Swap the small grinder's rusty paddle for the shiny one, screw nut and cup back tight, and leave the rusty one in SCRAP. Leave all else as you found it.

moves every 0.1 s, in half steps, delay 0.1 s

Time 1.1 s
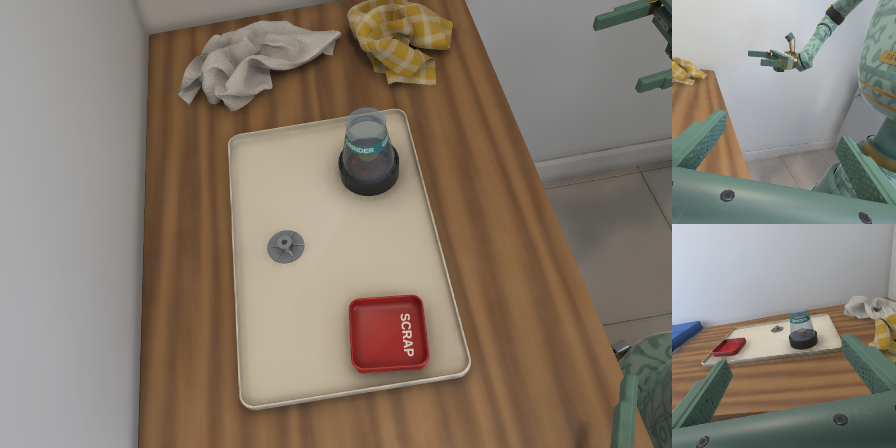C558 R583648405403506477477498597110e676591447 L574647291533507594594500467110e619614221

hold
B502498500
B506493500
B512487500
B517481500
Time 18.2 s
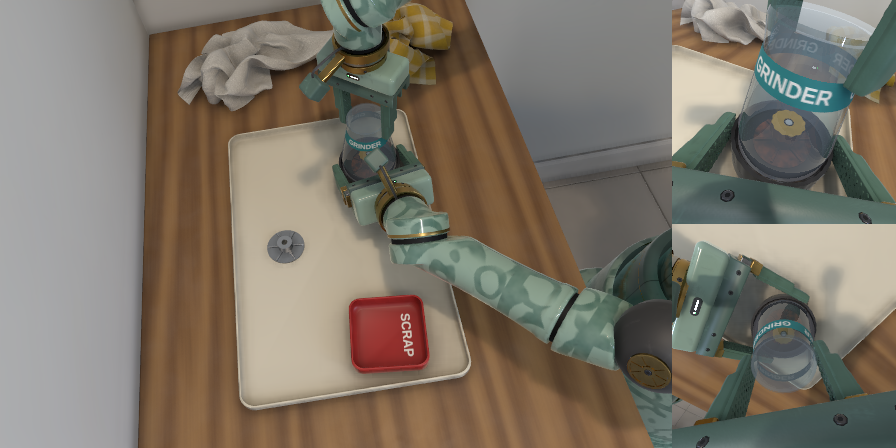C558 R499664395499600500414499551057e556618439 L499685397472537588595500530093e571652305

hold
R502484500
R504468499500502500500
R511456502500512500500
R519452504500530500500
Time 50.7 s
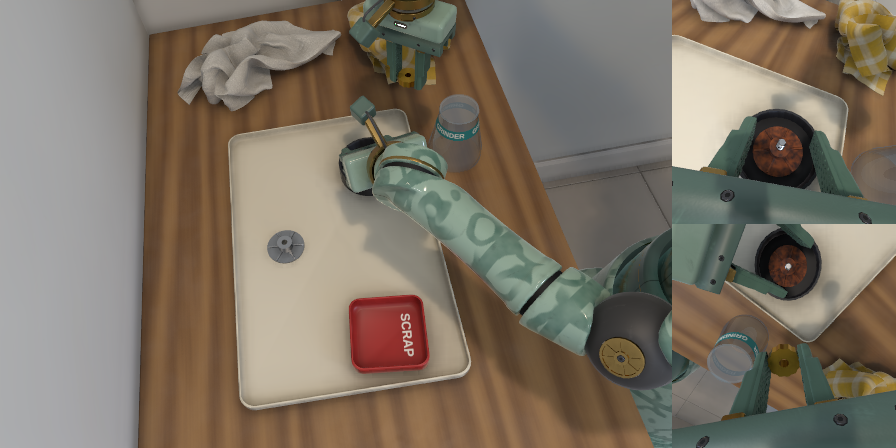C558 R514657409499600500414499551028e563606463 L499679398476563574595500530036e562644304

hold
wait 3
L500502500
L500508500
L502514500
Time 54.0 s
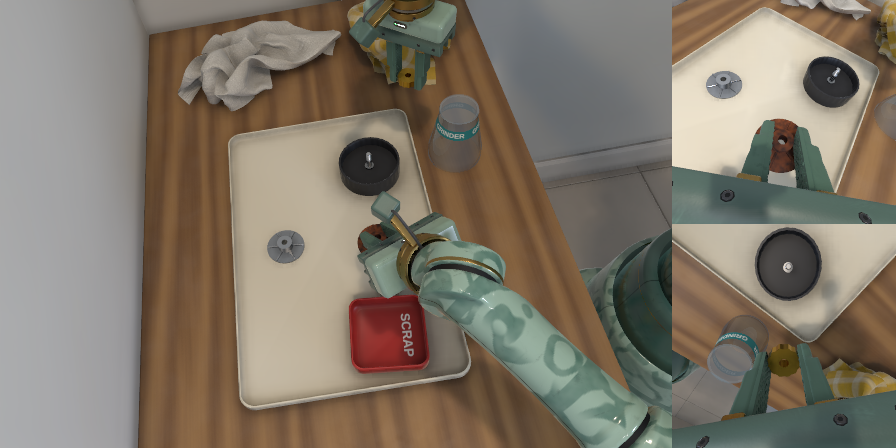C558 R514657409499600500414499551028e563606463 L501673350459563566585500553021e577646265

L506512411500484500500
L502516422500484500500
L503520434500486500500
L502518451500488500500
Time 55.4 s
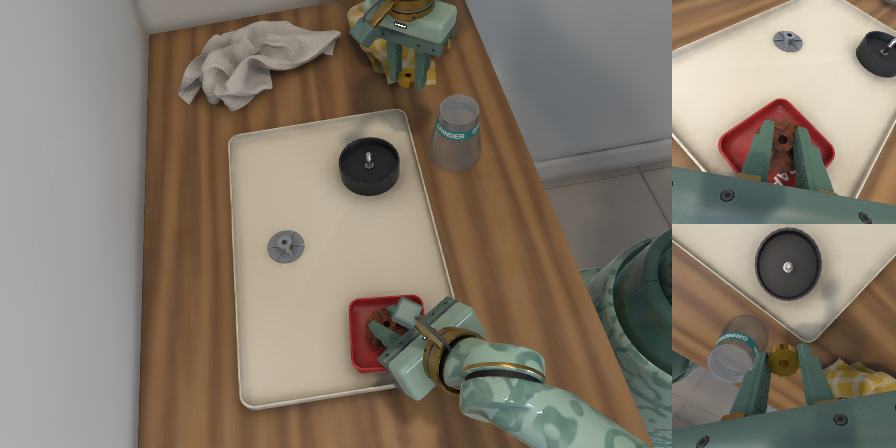C558 R514657409499600500414499551028e563606463 L502682328450563559576500565021e589646255

L502530502
L502516500
L502504500
hold
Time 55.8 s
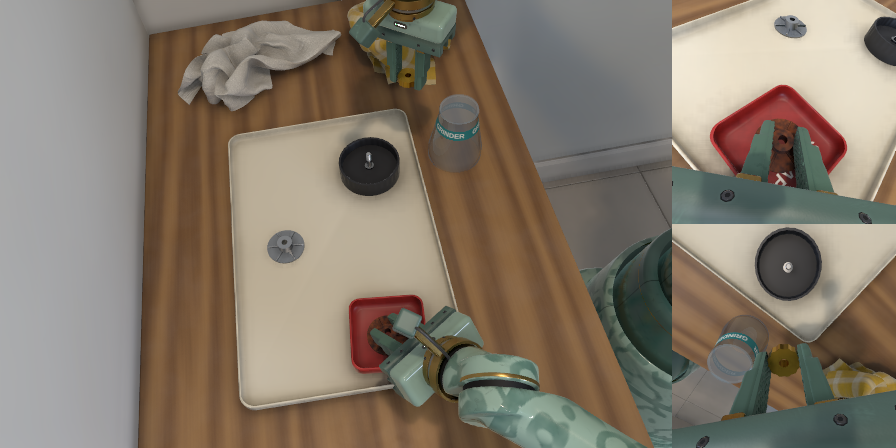C558 R514657409499600500414499551028e563606463 L502687328450563559576500565021e590647256

hold
L502502500500500500515
hold
hold
hold
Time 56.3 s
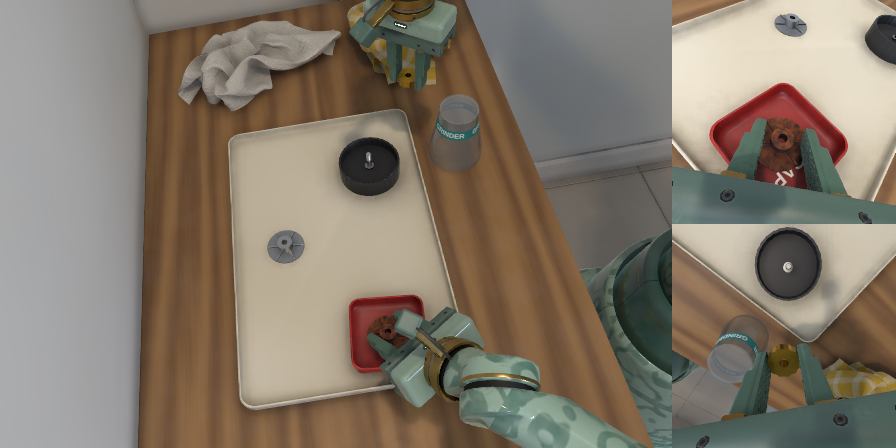C558 R514657409499600500414499551028e563606463 L502688328450563559576500565036e590648256

L500492500
L500484500
L495472505
L488464513500502500500
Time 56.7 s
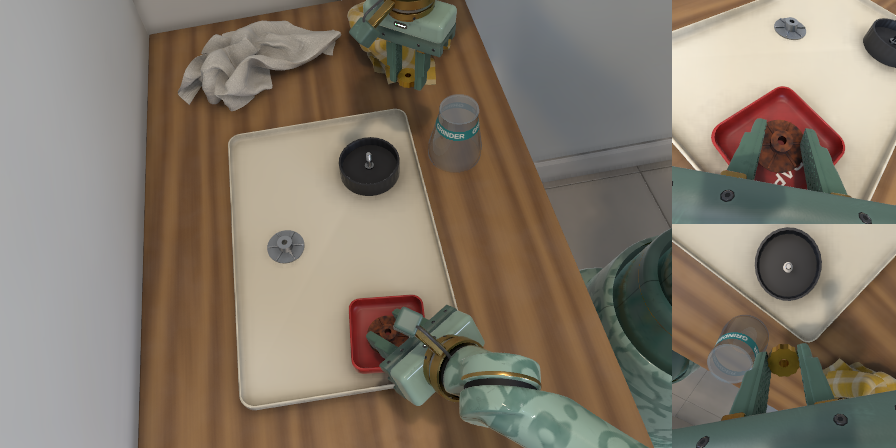C558 R514657409499600500414499551028e563606463 L502685328449563559576500565036e589647255

L473468528502504500500
L455480548502508502500
L441490561503510504500
L437494568502512502500
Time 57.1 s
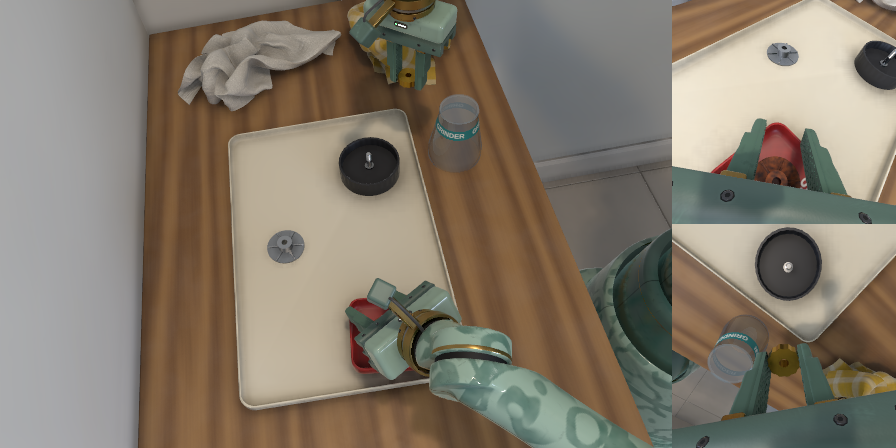C558 R514657409499600500414499551028e563606463 L493680338452561563580500561036e579646263

L435496569502512502500e434494577
L435496569503512504500
L440498566503510504500
L443502559502506502500
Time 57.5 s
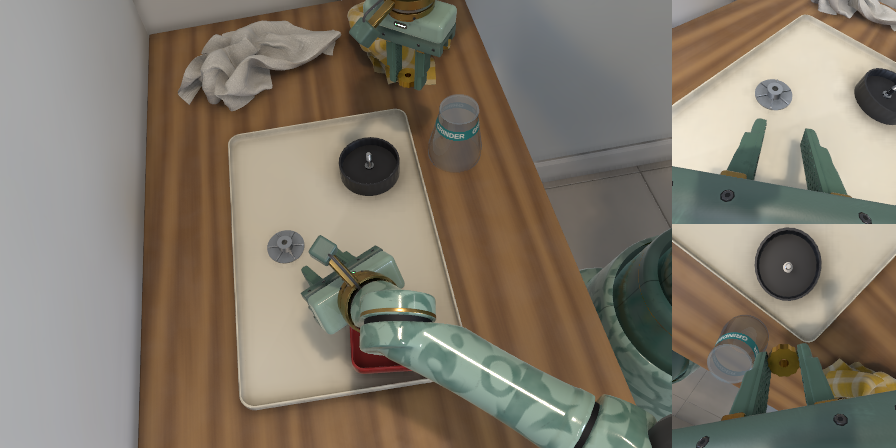C558 R514657409499600500414499551028e563605463 L479680353457559568585500553036e565644280

L448506554500504502500
L452508547
L463508536
L475508526
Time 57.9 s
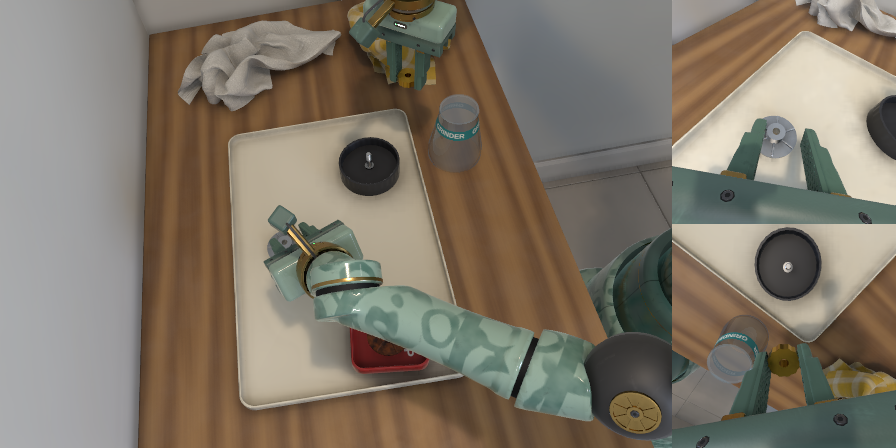C558 R514657409499600500414499551028e563606463 L468682363459559570586500551036e556638295

L484504513
hold
L500500500
hold
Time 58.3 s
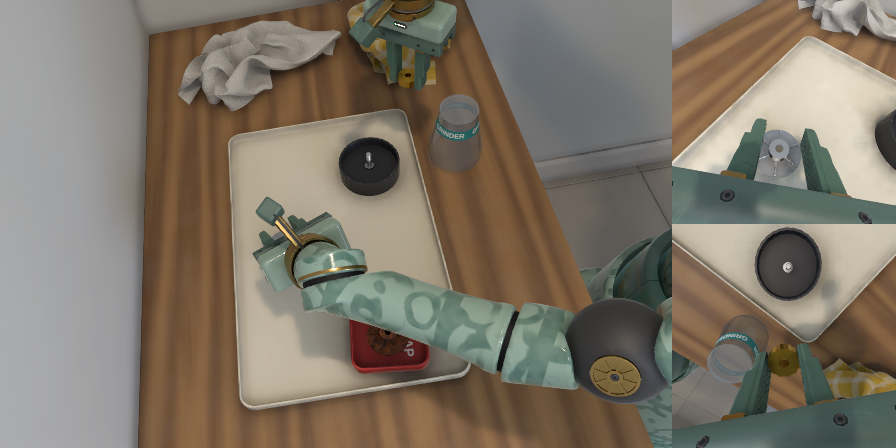C558 R514657409499600500414499551028e563606463 L466682365458559569586500551036e554636299

hold
hold
L502504500
L502510500
L500520502
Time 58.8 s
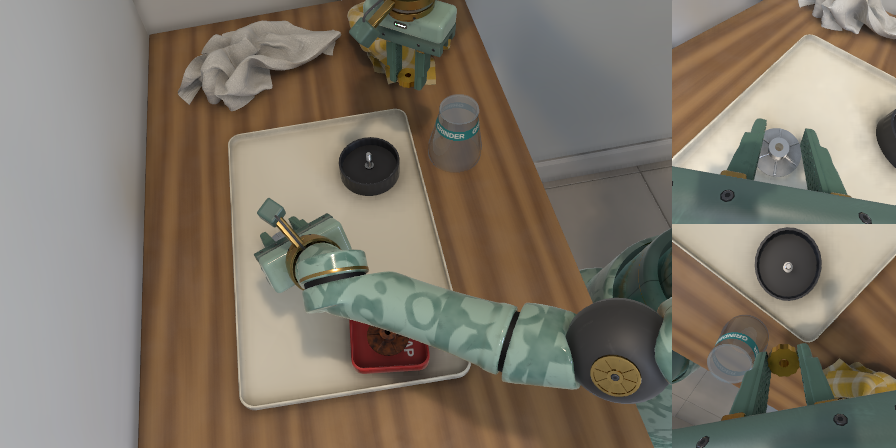C558 R514657409499600500414499551028e563606463 L466684365458559569586500551036e555636299

L500524502
L500520500
L500514500
hold
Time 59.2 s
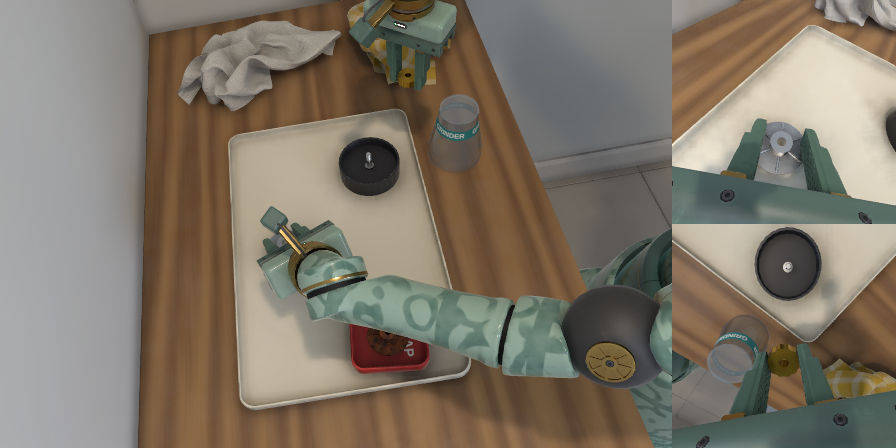C558 R514657409499600500414499551028e563606463 L466688365458559570586500551036e554635303

L502502500
hold
L502500500500500500464
hold
hold
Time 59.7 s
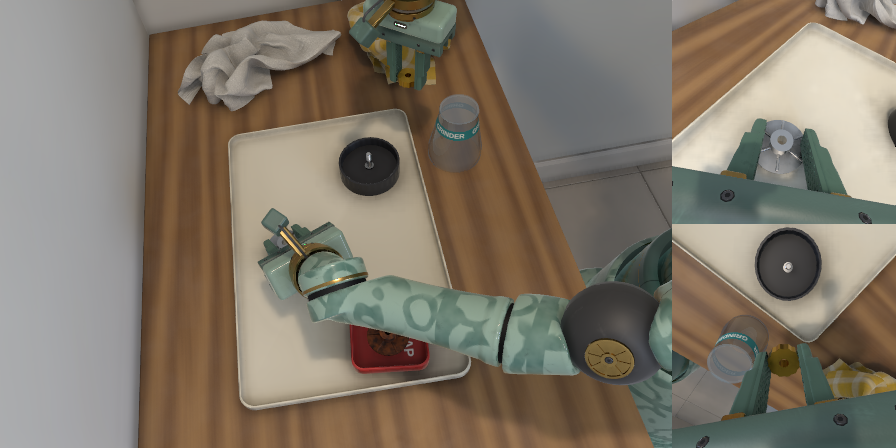C558 R514657409499600500414499551028e563606463 L466689365458559569586500551020e554635303

hold
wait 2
L502486502
L505470503
L510454508
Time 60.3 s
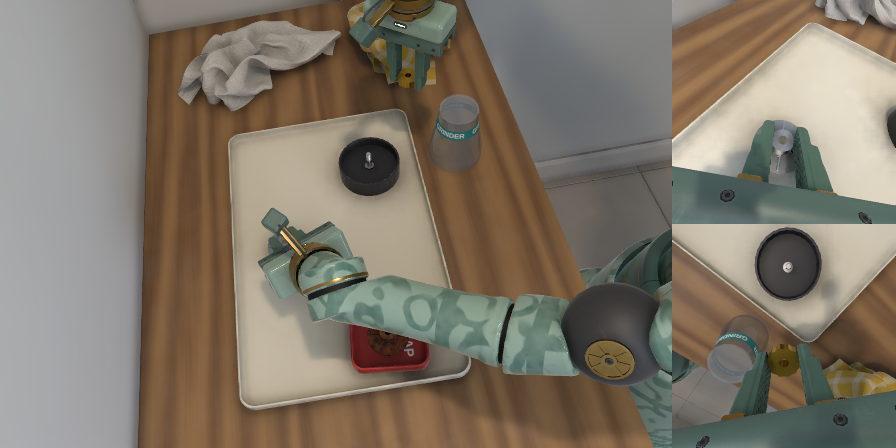C558 R514658409499600500414499551028e563606463 L467687366458559569586500552020e555636301

L520444518500504500500
L539452539500508500500
L557468558500512500500
L570478569502516500500e515520503
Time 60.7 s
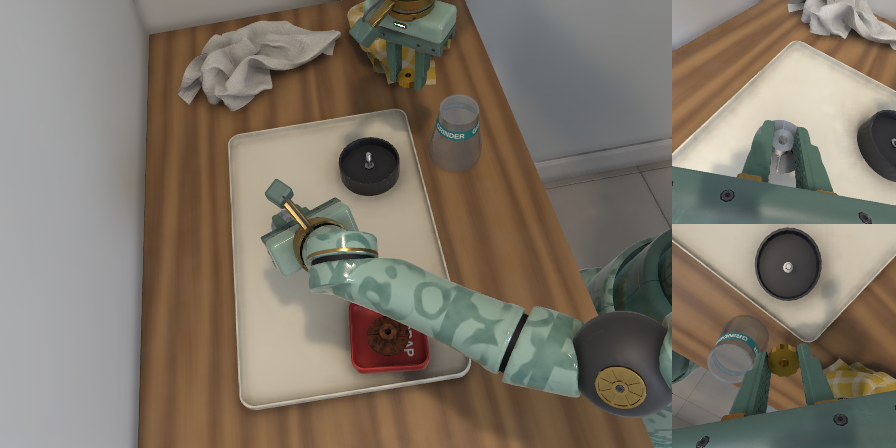C558 R514657409499600500414499551028e563606463 L473677372461559570588500548020e556638296

L576482572502518500500e517520511
L577484574500518500500e513516514
L574486570500518500500
L562496563500514500500
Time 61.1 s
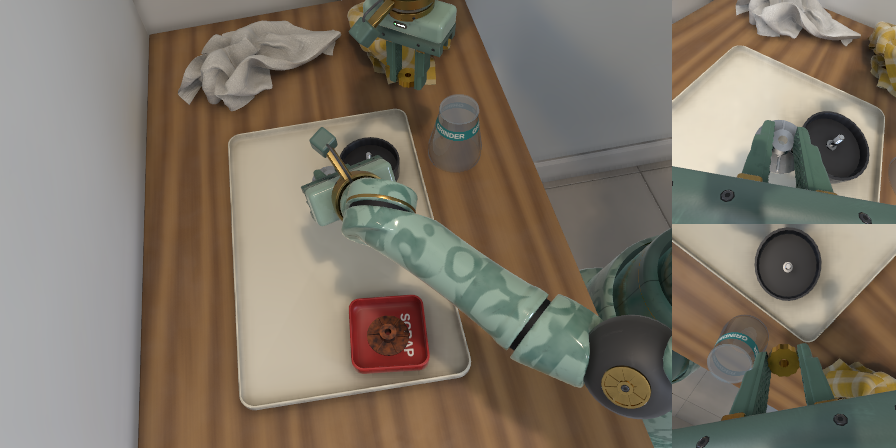C558 R514658409499600500414499551028e563606463 L489673387470559575593500537020e559642298

L551506549500510500500
L536510533500506500500
L520508518502504500500
L510504508
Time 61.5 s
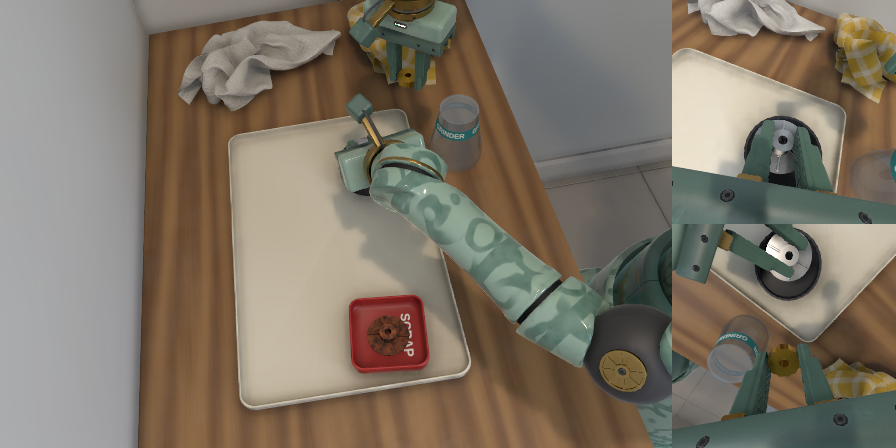C558 R514657409499600500414499551028e563606463 L498675397475559577595500531020e561643301

hold
hold
hold
L500500500
L500504500
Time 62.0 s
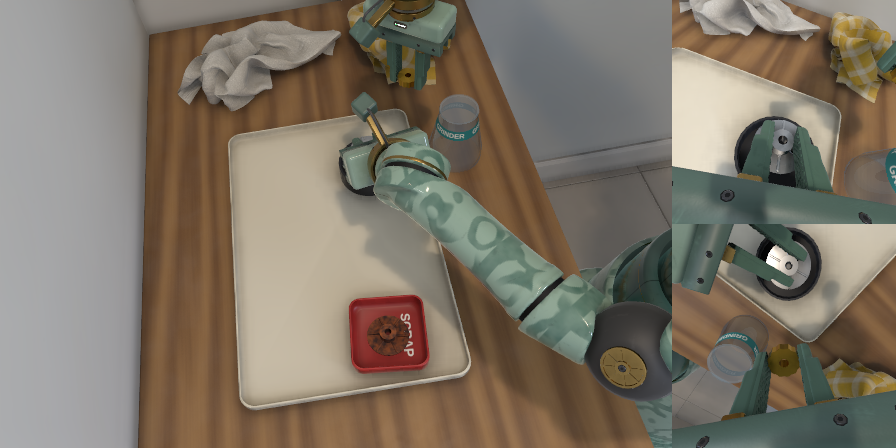C558 R514657409499600500414499551028e563606463 L499675397476559577595500530020e561644302

L502508500
L502510500
L500508500
L500508500
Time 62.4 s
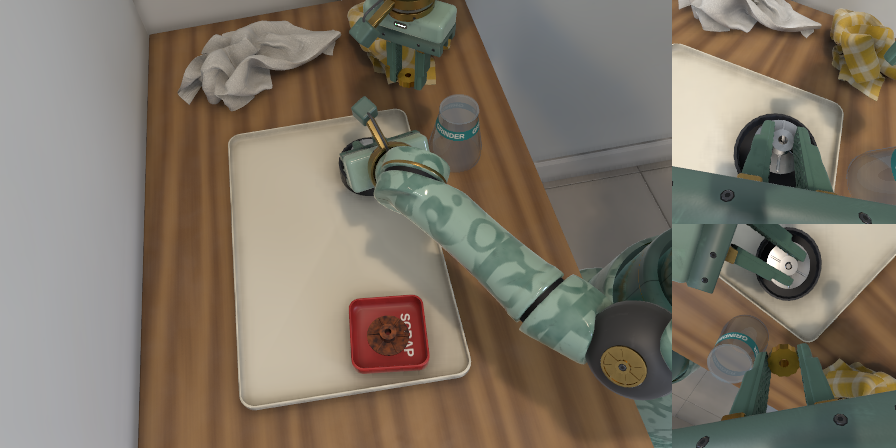C558 R514657409499600500414499551028e563606463 L499677397476559577595500530020e562644302

L502508500
L502510500
L502508500
L502508500
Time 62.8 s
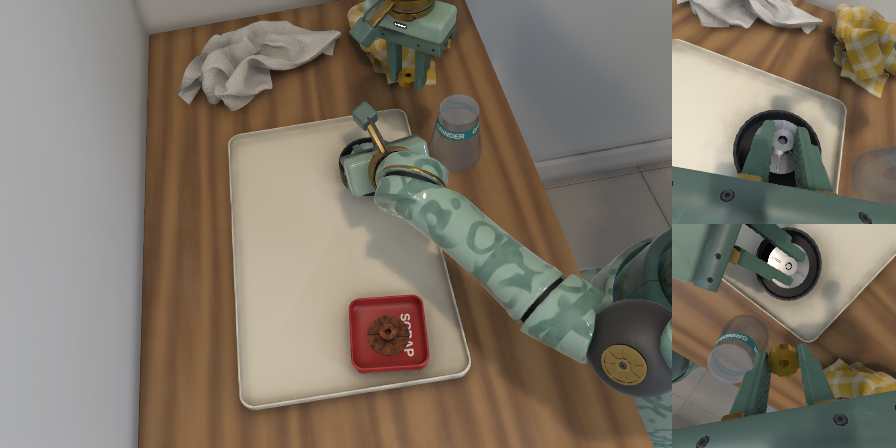C558 R514657409499600500414499551028e563606463 L499680398476559577595500530020e562645303

L500508500
L500508500
L500508498
L502510498
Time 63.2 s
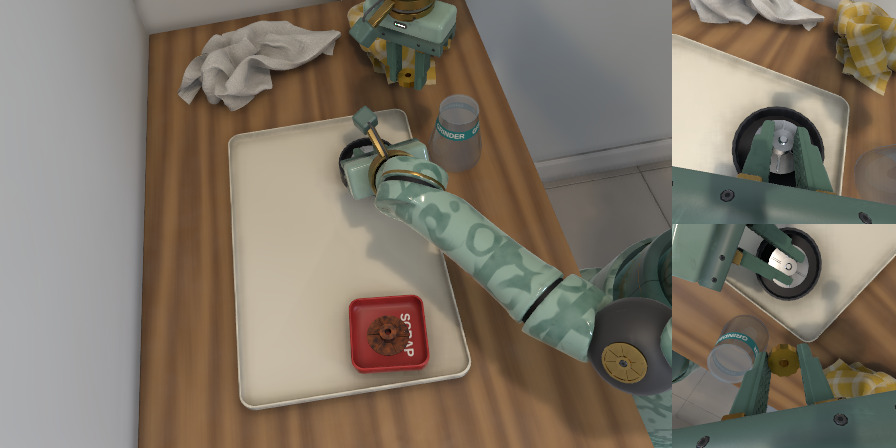C558 R514657409499600500414499551028e563606463 L499682398476559577595500530020e563645303

L502510500
L500508500
L500506500
hold
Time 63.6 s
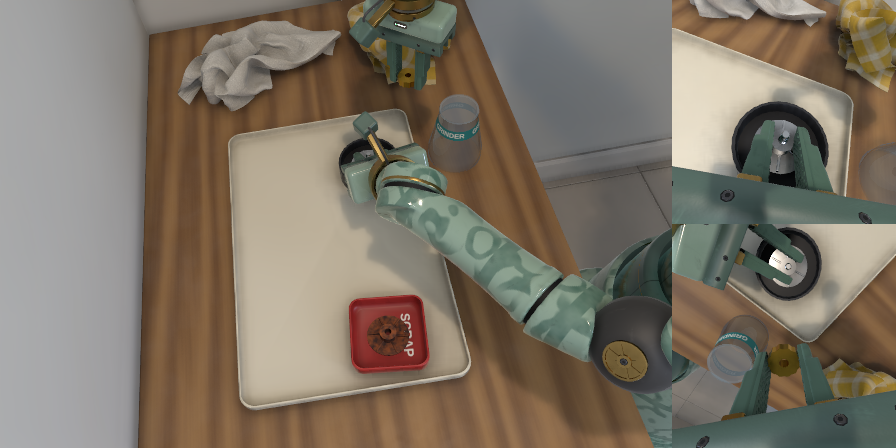C558 R514657409499600500414499551028e563606463 L499684398476558577595500530020e563645304

hold
L502500500498500500516
hold
hold
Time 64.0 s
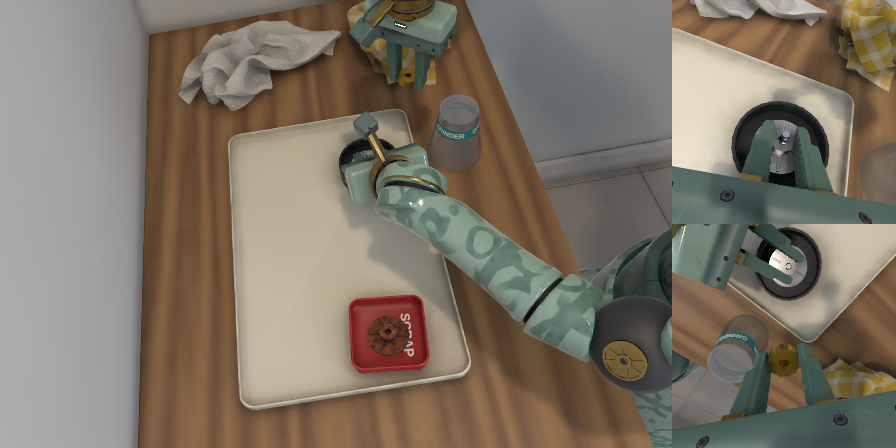C558 R514658409499600500414499551028e563606463 L499684397475559577595500530036e563645304

hold
L500494500
L500486500
L502478500502500500500
L502472500506500501500
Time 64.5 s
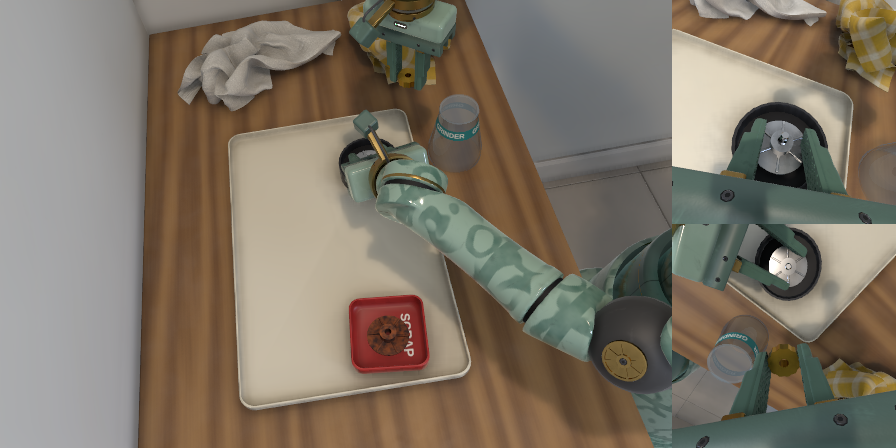C558 R514657409499600500414499551028e563606463 L499682398475559577595500530036e563645303

L500474498513500503500
L502482498518500507500
L502488500520500508540
L502490498522500508540
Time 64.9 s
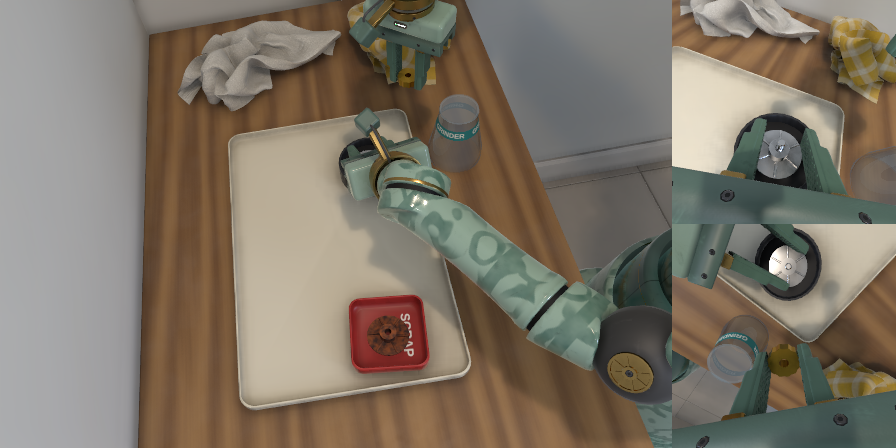C558 R514657409499600500414499551028e563606463 L499677397474550583595500530036e565647301

L502492498520500506540
L502492498513500503540
L502494500507500503532
hold
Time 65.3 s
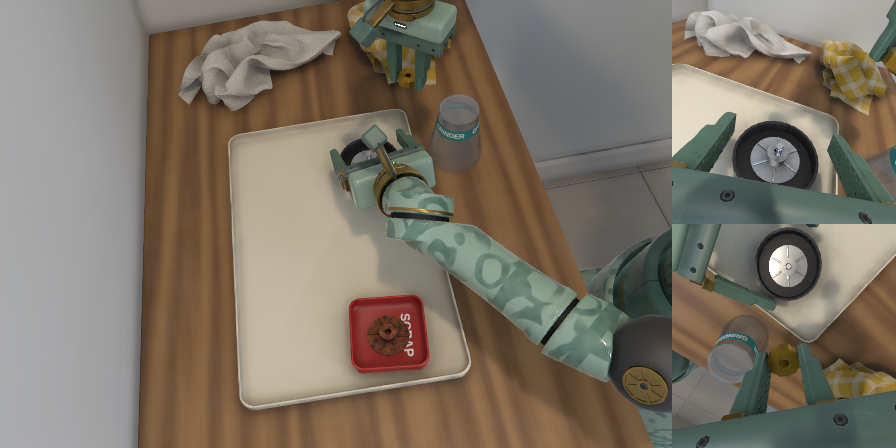C558 R514657409499600500414499551028e563606463 L499676397472539588595500530110e568650300

hold
hold
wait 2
R490506492 L502508500
R477516480 L502518500
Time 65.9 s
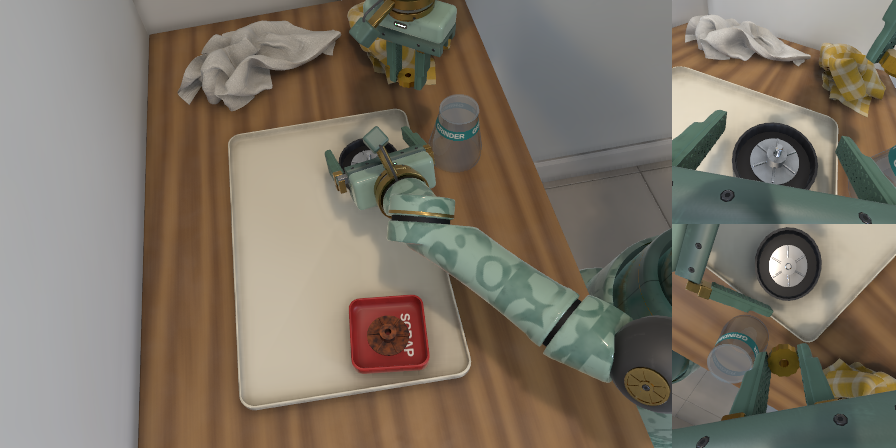C558 R514658408499600500414499551028e562606462 L499676397472538588595500530110e569650300

R462532463 L500532500502500500500
R451542453 L500538500
R451546453 L500532500
R457546458 L500522498
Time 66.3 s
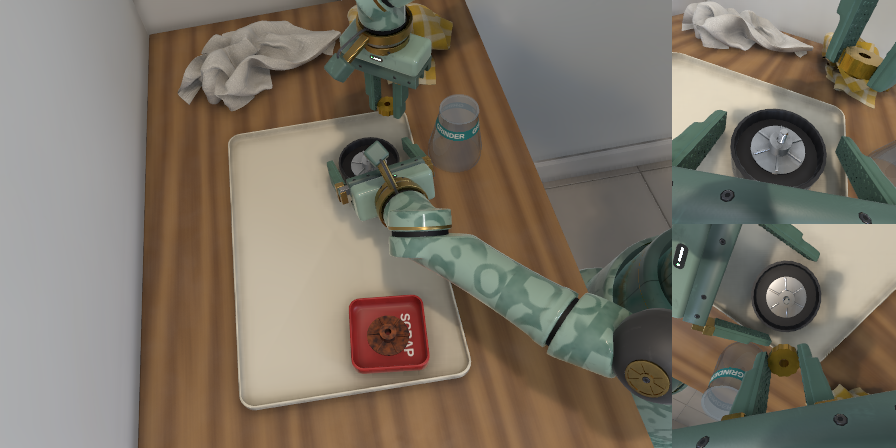C558 R504666399500600500414500551028e557611449 L499684397472537588595500530110e570651303

R469546470500500502500 L502512500
R482544483 L502502500500500500460
R492536491 L500498500500500500460
R497524496 L500498500500500500460
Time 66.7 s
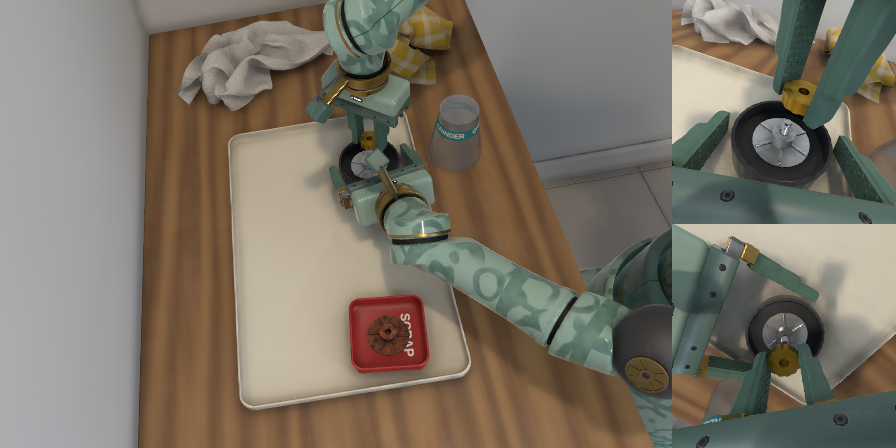C558 R499676395500600500414500551028e555616441 L499685397472537589595500530093e570651304

R500512498 L500498502500500500490
L500498502500500500490
L502498500500500500490
hold
hold
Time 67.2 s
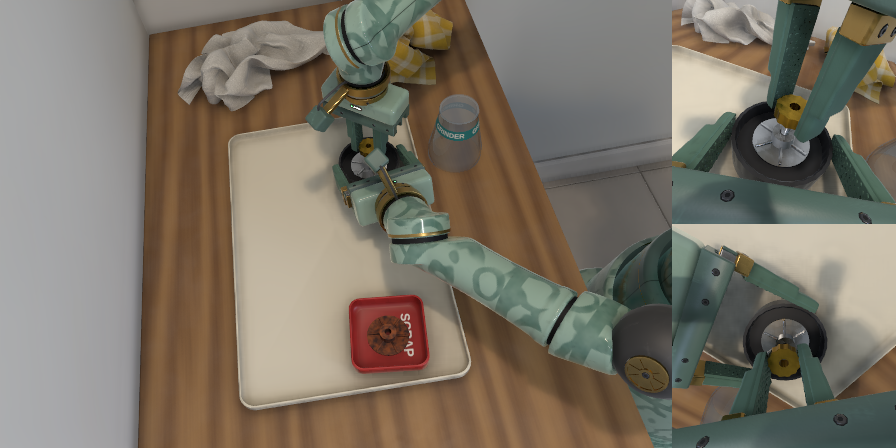C558 R499678395499600500414499551028e556617440 L499685397472537588595500530093e570651304

hold
R500498500
R498502500
R498506500
R500508500
R502508500
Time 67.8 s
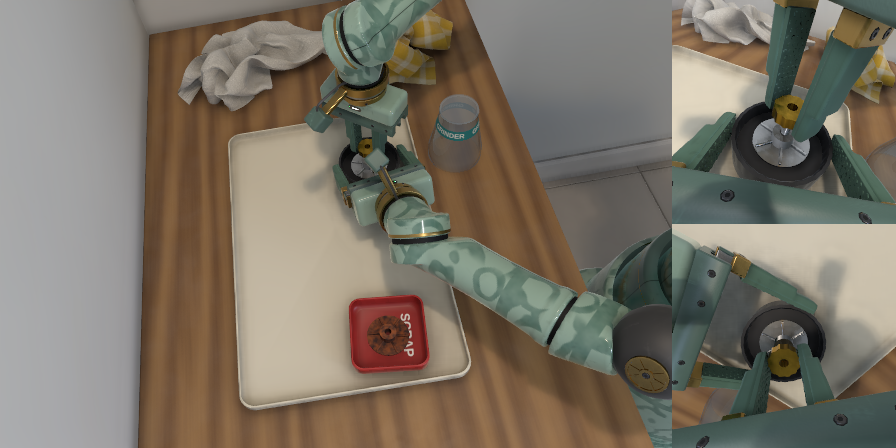C558 R498679395499600500414499551028e556617439 L499685397472537588595500530093e570651304

R502510500
R502498500
hold
hold
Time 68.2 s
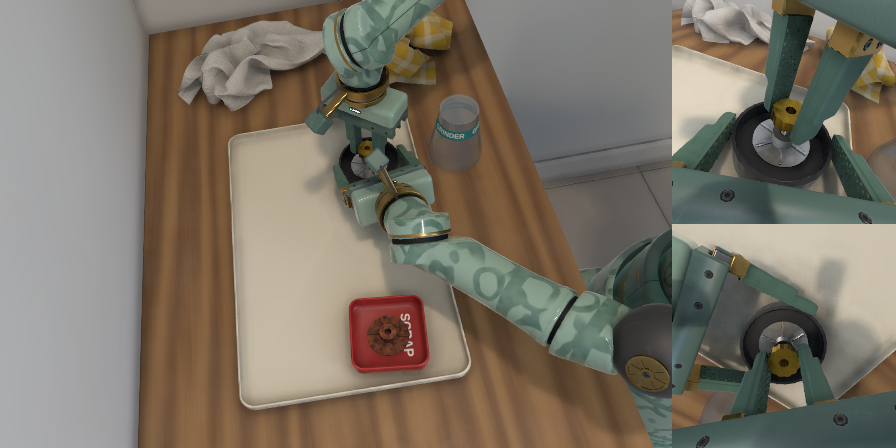C558 R498679395499600500414499551028e556617439 L499685397472537588595500530093e570651304

hold
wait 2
R502496502
R502494502
R500492500
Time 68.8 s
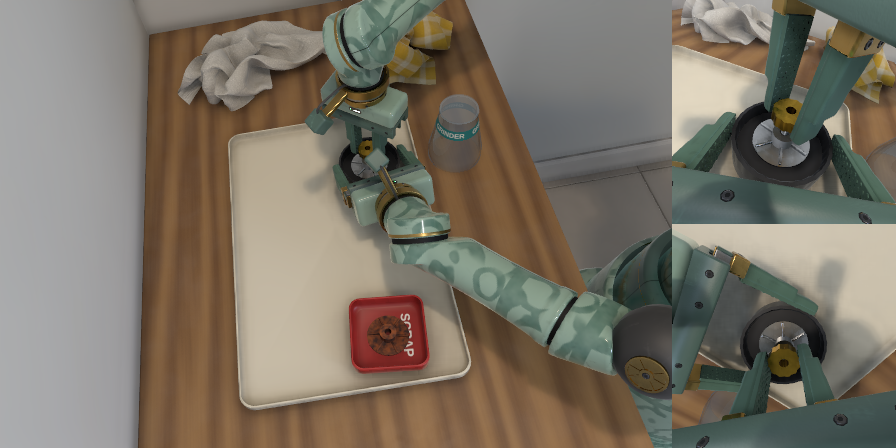C558 R498679395499600500414499551028e556617440 L499685397472537588595500530093e570651304

R500492498
hold
R502496500
hold
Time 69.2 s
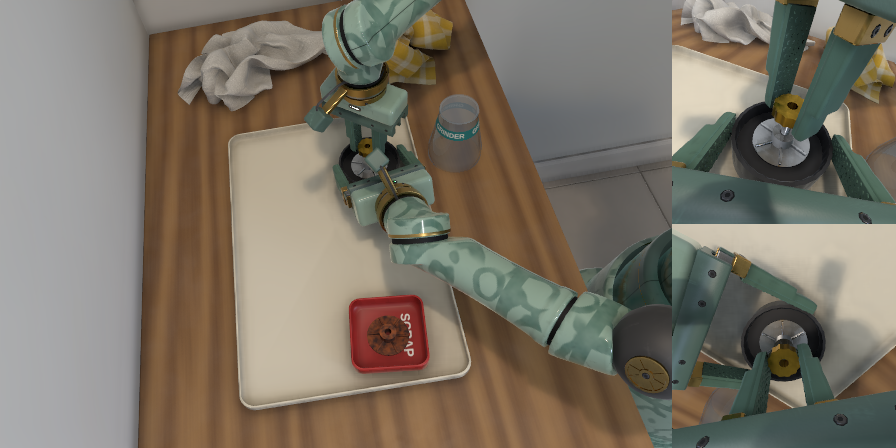C558 R498678395499600500414499551028e556617440 L499685397472537588595500530093e570651304

hold
hold
R502502500
R502504500
R502508500
